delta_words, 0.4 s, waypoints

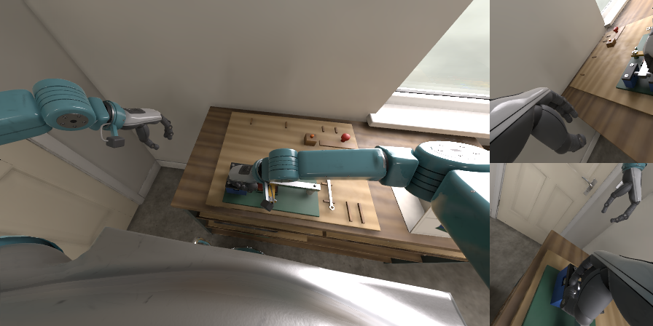R -12 514 226, 0 100 0, -89 0 45, 0, tips 18 35 106, 19 56 108, 7 44 64. L -257 388 329, 0 100 0, -49 0 -87, 33, tips 15 -23 124, 23 -70 126, 7 -71 126. Base. Camera 588, 0 85 53, 100 0 0

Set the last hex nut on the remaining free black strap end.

R up 9 tipaway 0 close 1t501506497i501494497m500500500 L right 0 close 1t500500500i500500500m500500500 B500500500
